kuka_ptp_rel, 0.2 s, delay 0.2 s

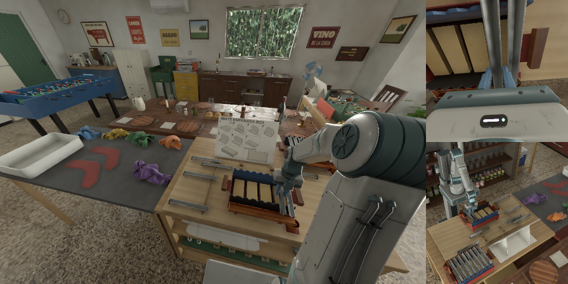R joints 18 19 9 119 -5 45 -3, 463 -69 138, -5 0 -100, -3 -100 0, 23. Torso joints 519. Base. Camera 10 167 726, 79 16 -59, 20 -98 0

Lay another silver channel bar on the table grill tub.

PTP_REL {A1 0.07, A2 0.16, A3 -0.04, A4 -0.13, A5 -0.02, A6 0.10, A7 -0.13}
GRIP(38.4)
